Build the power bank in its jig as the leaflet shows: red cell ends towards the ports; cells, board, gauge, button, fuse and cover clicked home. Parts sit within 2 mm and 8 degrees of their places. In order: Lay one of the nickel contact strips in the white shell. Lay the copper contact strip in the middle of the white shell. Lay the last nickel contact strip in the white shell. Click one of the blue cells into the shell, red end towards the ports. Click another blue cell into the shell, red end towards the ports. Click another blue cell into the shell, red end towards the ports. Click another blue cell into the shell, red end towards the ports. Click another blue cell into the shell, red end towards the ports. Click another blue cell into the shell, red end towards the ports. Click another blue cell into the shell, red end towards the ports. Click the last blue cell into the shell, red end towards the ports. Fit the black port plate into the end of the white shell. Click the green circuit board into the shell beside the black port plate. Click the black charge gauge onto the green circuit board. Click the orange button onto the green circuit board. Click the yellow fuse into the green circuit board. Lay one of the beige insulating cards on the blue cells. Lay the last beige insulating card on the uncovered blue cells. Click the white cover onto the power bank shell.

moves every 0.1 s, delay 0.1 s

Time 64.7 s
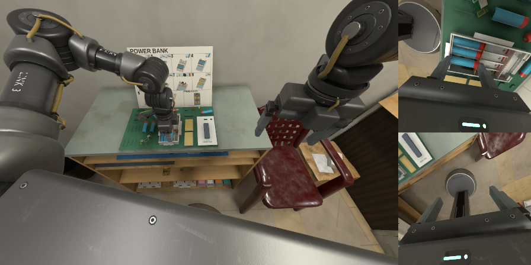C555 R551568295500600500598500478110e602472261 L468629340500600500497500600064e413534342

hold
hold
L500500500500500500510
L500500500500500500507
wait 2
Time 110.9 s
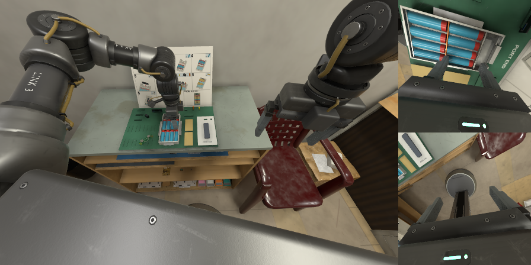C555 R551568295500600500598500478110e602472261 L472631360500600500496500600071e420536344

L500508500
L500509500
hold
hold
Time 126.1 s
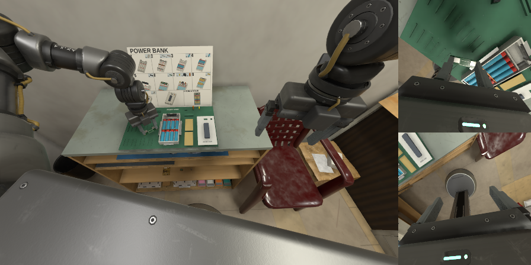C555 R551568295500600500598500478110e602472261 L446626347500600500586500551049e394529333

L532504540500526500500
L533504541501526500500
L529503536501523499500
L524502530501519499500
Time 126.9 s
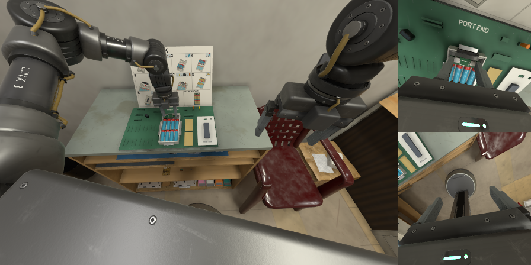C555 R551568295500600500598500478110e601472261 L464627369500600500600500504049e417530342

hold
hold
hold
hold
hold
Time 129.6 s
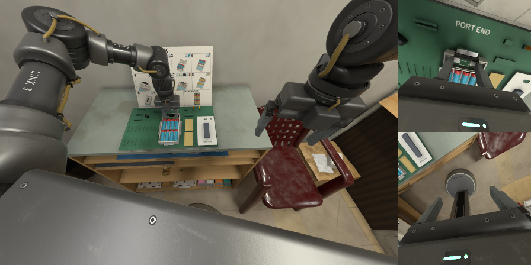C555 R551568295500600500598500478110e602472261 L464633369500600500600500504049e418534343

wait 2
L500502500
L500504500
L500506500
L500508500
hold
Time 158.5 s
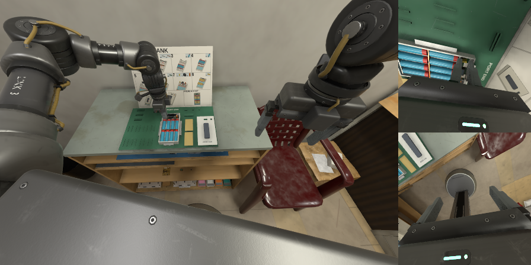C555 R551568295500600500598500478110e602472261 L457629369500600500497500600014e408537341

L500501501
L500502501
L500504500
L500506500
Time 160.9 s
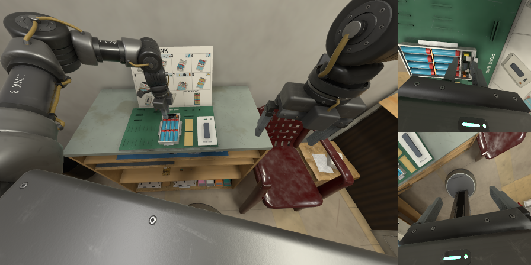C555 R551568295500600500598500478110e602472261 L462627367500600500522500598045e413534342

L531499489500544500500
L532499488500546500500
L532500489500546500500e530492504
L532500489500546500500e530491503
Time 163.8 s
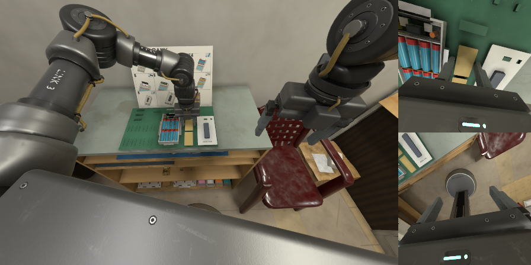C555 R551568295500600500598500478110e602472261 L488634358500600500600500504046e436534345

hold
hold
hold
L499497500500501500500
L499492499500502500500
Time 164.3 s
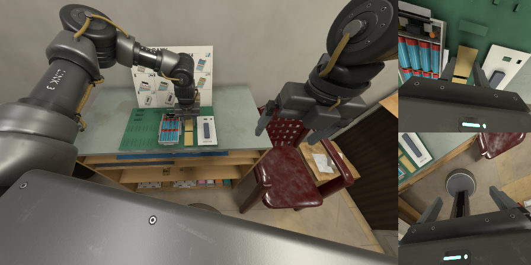C555 R551568295500600500598500478110e602472261 L488633358500600500600500503040e436533345

L497488497500506500500
L494486495500511500500
L491486493500519500500
L487487490500526500500
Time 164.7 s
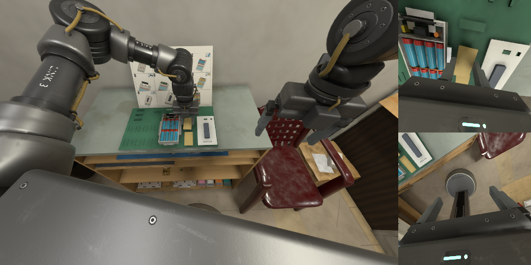C555 R551568295500600500598500478110e602472261 L486628356500600500599500489040e433529344

L483491486500533500500e487483495
L480497484500538500500
L479500482500542500500
L478503482500544500500
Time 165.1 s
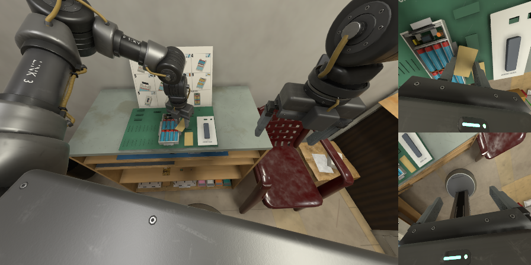C555 R551568295500600500598500478110e602472261 L480627351500600500586500449040e429525343

L478503482500545500500
L478503482500544500500
L479502483500541500500e478506497
L482502485500536500500
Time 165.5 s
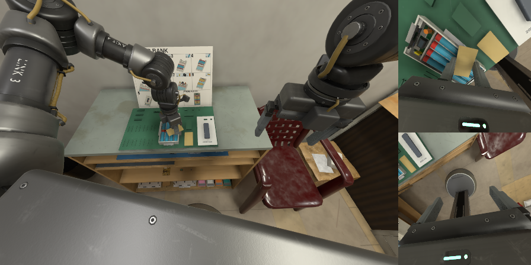C555 R551568295500600500598500478110e602472261 L470628344500600500536500407040e419524341

L486502488500528500500
L490502492500522500500
L494501495499514501500
L497500497
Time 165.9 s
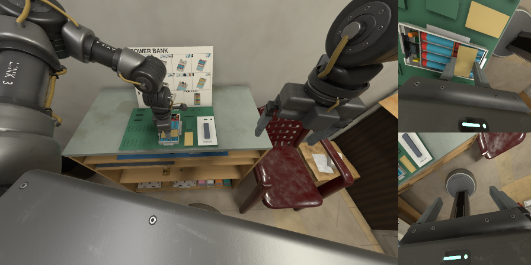C555 R551568295500600500598500478110e602472261 L466629340500600500505500400040e415525340

hold
L500500500500500500500
L500500500
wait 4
L500501500
L500503500
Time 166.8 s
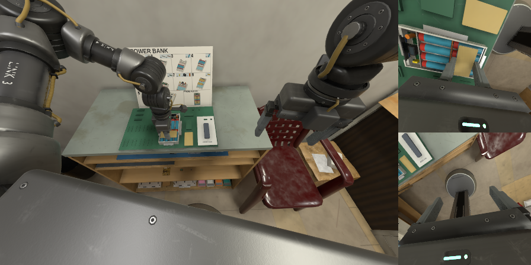C555 R551568295500600500598500478110e602472261 L465629340500600500504500400040e415525340

L500504500
L500504500
L500504500
L500503500
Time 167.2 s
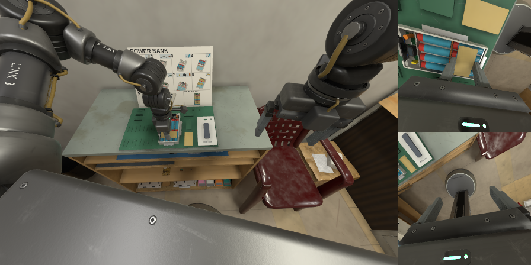C555 R551568295500600500598500478110e602472261 L465630340500600500504500400040e415527340

hold
L500500500
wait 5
L500500500500500500507
hold
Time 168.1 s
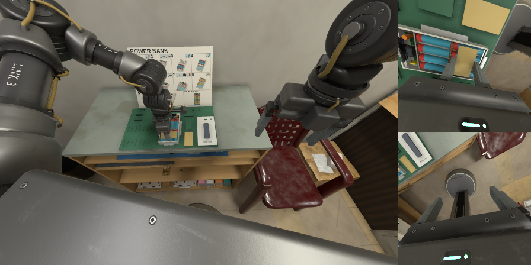C555 R551568295500600500598500478110e602472261 L465631340500600500504500400040e415527341

hold
hold
L500499500
L500494500
L501488500500498500500
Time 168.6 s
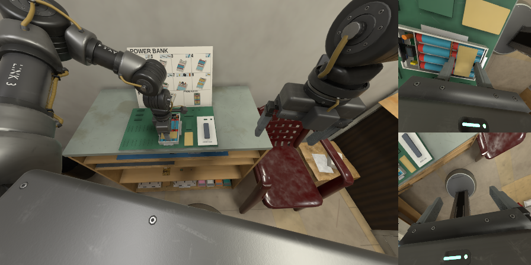C555 R551568295500600500598500478110e602472261 L465631340500600500504500400047e415527341

L504485499500493500500
L507485499500487500500
L511486499500479500500
L515488498500471500500
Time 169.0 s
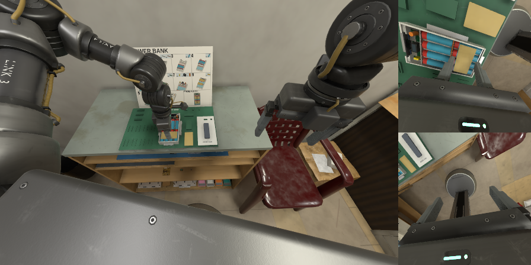C555 R551568295500600500598500478110e602472261 L467625340500600500516500401047e416522340

L519495497500464500500
L522501497500458500500e522501505
L523505497500456500500
L523506497500455500500
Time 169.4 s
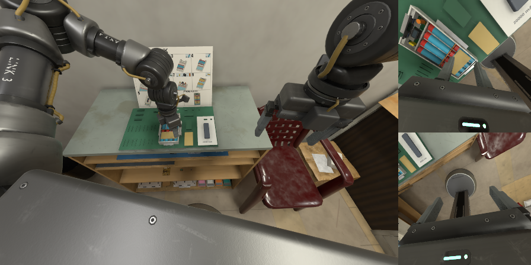C555 R551568295500600500598500478110e602472261 L475623339500600500561500421047e423523341

L523506497500455500500
L522506497500455500500
L520505498500460500500e521505503
L517504498500467500500
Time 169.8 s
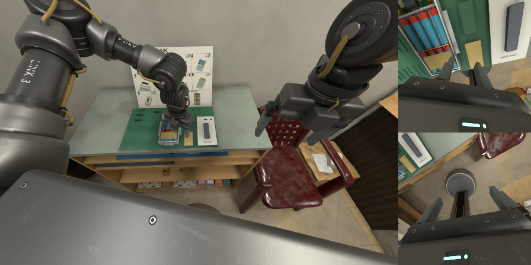C555 R551568295500600500598500478110e602472261 L482625338500600500593500463047e430526343

L513503499500475500500
L510502499500481500500
L505501499500490500500
hold
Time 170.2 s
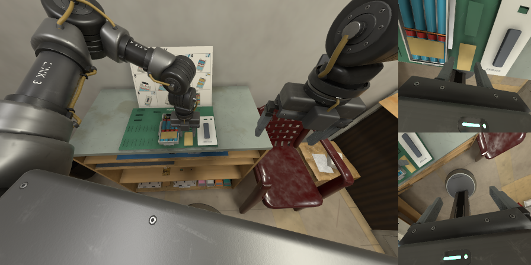C555 R551568295500600500598500478110e602472261 L488627337500600500600500502047e436527344

hold
hold
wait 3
L499504500
L499508500
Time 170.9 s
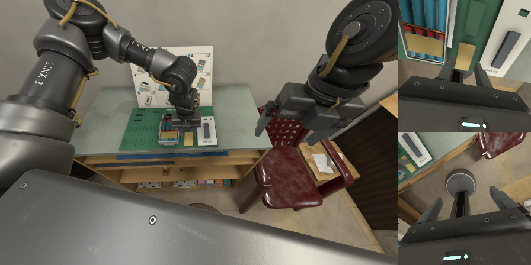C555 R551568295500600500598500478110e602472261 L488627337500600500600500503047e436527344

L500513499
L500515500
L500515500
L500511500
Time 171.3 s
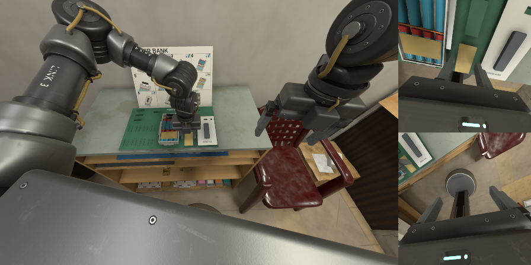C555 R551568295500600500598500478110e602472261 L488632337500600500600500503047e436532345

L500506499
L500502499
hold
hold
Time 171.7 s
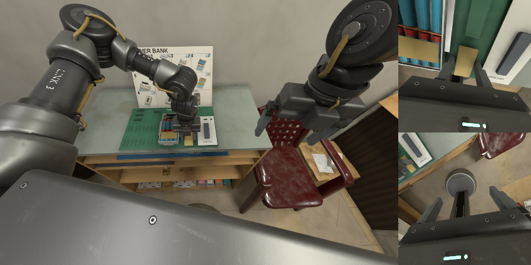C555 R551568295500600500598500478110e602472261 L488634337500600500600500503047e437533345

L500500500500500500491
hold
hold
hold
L500497500
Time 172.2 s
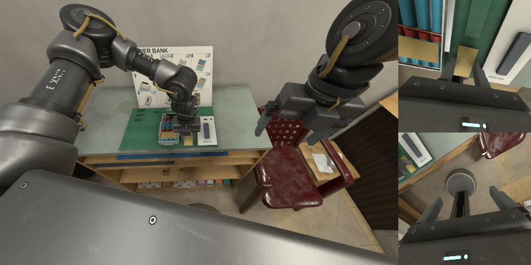C555 R551568295500600500598500478110e602472261 L488634337500600500600500503039e437533345

L499492500500502500500
L497487502500506500500
L494486505500511500500
L490486509500518500500
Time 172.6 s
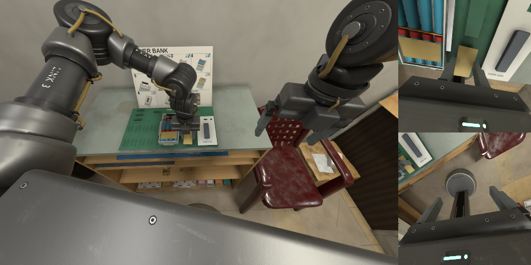C555 R551568295500600500598500478110e602472261 L487630338500600500600500495039e435530344

L486487512500526500500
L482490515500533500500e482488496
L479496518500539500500e481490496
L477501519500542500500e481494496
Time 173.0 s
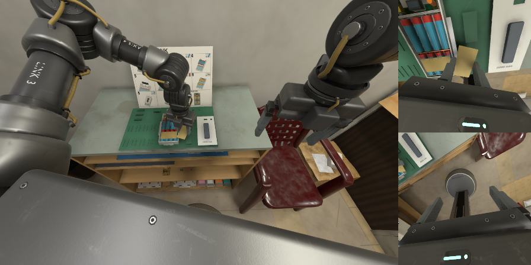C555 R551568295500600500598500478110e602472261 L481627343500600500589500455039e428526343

L477503520500544500500e481496496
L477503520500545500500e482496496
L477503520501545500500
L478503518501541500500e482501497
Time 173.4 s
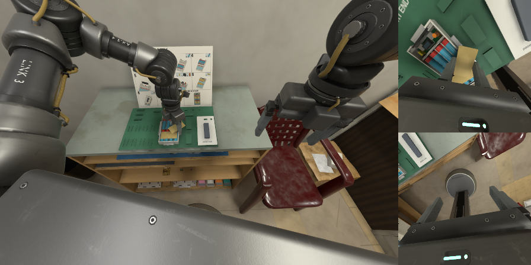C555 R551568295500600500598500478110e602472261 L473627350500600500555500417039e423525342

L481502516500536500500e483509499
L485502513500529500500
L489502510500522500500
L493501506500514500500
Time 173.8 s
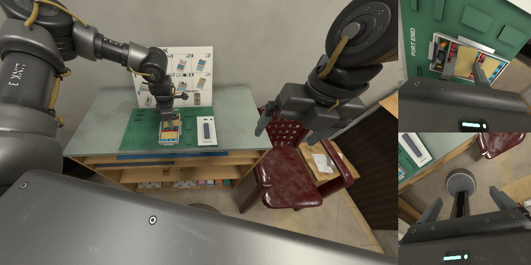C555 R551568295500600500598500478110e602472261 L466629356500600500509500400039e416527341

hold
hold
hold
hold
hold
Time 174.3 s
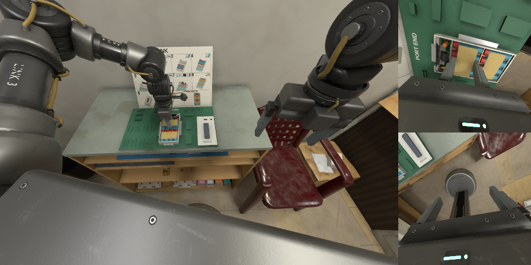C555 R551568295500600500598500478110e602472261 L465629357500600500504500400039e415527341

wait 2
L500500500500501500500
L500501500
L499503500
L500504500
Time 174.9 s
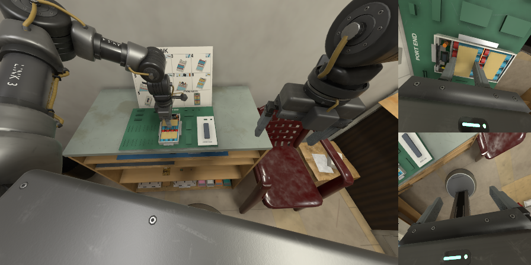C555 R551568295500600500598500478110e602472261 L465629357500600500503500400039e415527341

L500504500
L500504500
L500504500
hold
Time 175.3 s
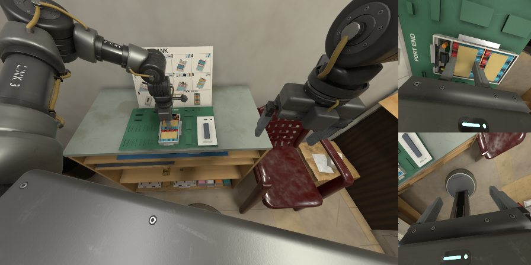C555 R551568295500600500598500478110e602472261 L465631357500600500503500400039e415528341

L500500500
hold
hold
hold
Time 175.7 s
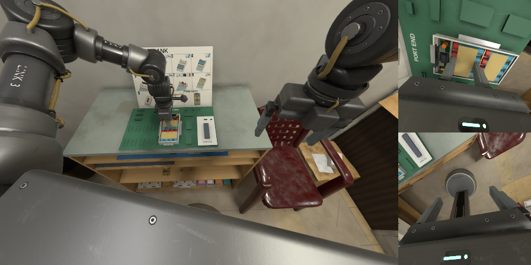C555 R551568295500600500598500478110e602472261 L465631357500600500503500400039e415528341

hold
hold
L500500500500500500507
hold
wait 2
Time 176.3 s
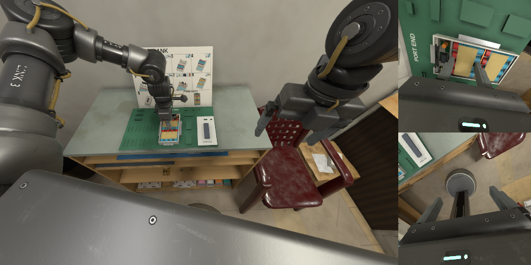C555 R551568295500600500598500478110e602472261 L465631357500600500503500400046e415528341

L500499499
L500496499
L500492500
L500490500
L500490500
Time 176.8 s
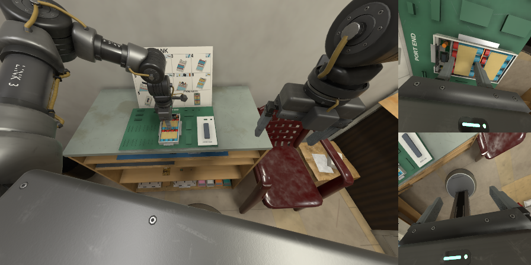C555 R551568295500600500598500478110e602472261 L465629357500600500503500400046e415527340

hold
L500497500
hold
hold
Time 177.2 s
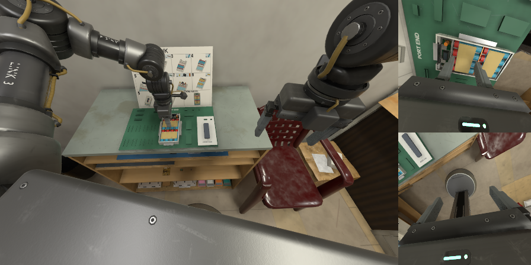C555 R551568295500600500598500478110e602472261 L465627357500600500503500400046e415525340

L501500499500499500489
L506500499500495500500
L512500498500488500500
L520499497500480500500
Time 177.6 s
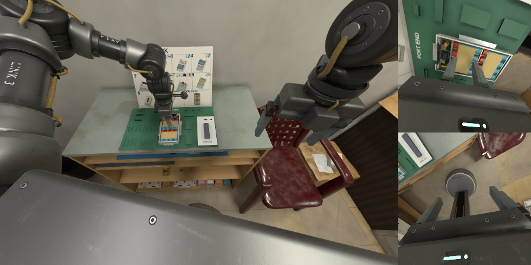C555 R551568295500600500598500478110e602472261 L467627357500600500510500401035e416526341

L528499495500473500500
L536499494500465500500
L543499493500458500500
L546499493500454500500e540506506
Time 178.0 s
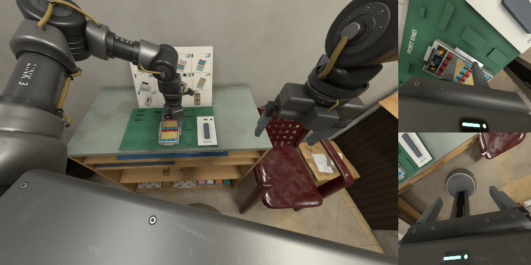C555 R551568295500600500598500478110e602472261 L478626355500600500545500411035e423528342

L547500492500453500500
L547500492500453500500
L546500492500454500500
L541500493500458500500
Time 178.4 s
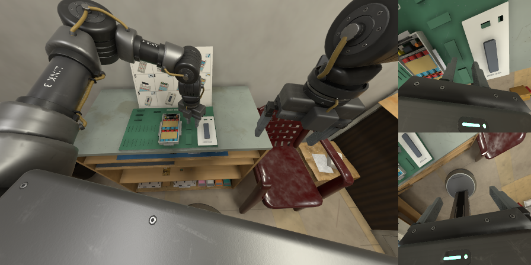C555 R551568295500600500598500478110e602472261 L498626352500600500592500462035e443532344

L534500494501465500500
L526500496501474500500
L519500497500482500500
L510500498500490500500
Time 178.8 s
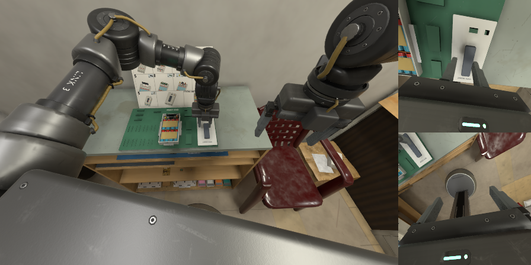C555 R551568295500600500598500478110e601472261 L508626350500600500600500497035e451535344

hold
hold
hold
hold
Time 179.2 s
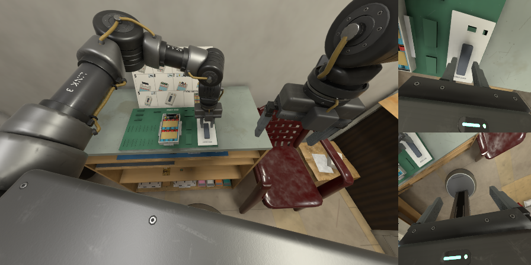C555 R551568295500600500598500478110e602472261 L510626349500600500600500503035e454535344

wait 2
L500503500
L500507500
L499512500
L499514500
